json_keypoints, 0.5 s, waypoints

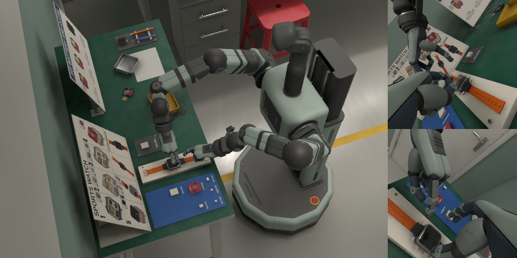R 544 5 100, 0 0 -100, 16 99 0, 57, tips 13 5 105, 20 74 106, 5 74 105, -8 34 56. L 462 47 67, 25 -10 -96, -89 37 -27, 0, tips 28 -65 79, 24 -92 102, 5 -34 53, -9 -32 49. Base. Camera 702 841 1647, -15 -50 -85, -92 38 -6
{"right": {"points": [544.0, 4.8, 219.8, 537.7, -32.6, 99.6, 550.3, 43.2, 99.9], "thumb": [12.5, 4.7, 104.9], "index": [19.7, 74.1, 105.5], "middle": [5.3, 74.2, 105.1], "ring": [-8.4, 34.1, 55.6]}, "left": {"points": [431.8, 59.6, 182.7, 453.1, 50.8, 64.6, 470.9, 43.4, 70.0], "thumb": [27.8, -65.5, 79.4], "index": [23.9, -92.2, 102.2], "middle": [4.7, -33.8, 53.3], "ring": [-8.6, -31.8, 49.1]}, "base": [0.0, 0.0, 0.000]}

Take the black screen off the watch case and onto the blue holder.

{"right": {"points": [543.9, 4.5, 201.7, 540.8, -33.1, 81.5, 546.9, 43.4, 81.9], "thumb": [12.7, 4.4, 104.9], "index": [19.7, 74.3, 105.5], "middle": [5.3, 74.4, 105.4], "ring": [-8.3, 34.0, 55.8]}, "left": {"points": [428.1, 61.6, 172.3, 452.2, 51.1, 54.8, 469.5, 43.2, 60.8], "thumb": [27.7, -65.1, 80.0], "index": [23.9, -92.4, 101.4], "middle": [4.7, -33.8, 53.2], "ring": [-8.5, -31.8, 49.7]}, "base": [-0.1, 0.0, 0.000]}
